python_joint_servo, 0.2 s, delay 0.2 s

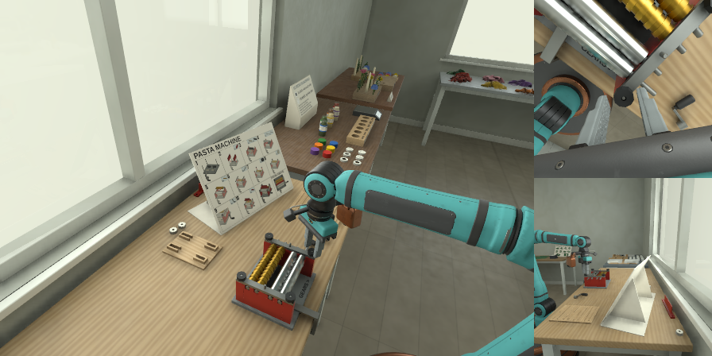R joints 9 -17 113 0 84 117, 479 -69 122, 0 0 -100, 81 -59 0, 35. Base. Camera 358 576 740, 34 -78 -53, -90 -43 6
arm.servo_j([0.162, -0.290, 1.972, -0.002, 1.462, 2.040])
arm.gripper.move(0.035)
base.move(0.000, 0.000, 0.000)

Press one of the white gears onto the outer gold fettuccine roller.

arm.servo_j([0.031, -0.305, 1.924, 0.044, 1.506, 2.121])
arm.gripper.move(0.038)
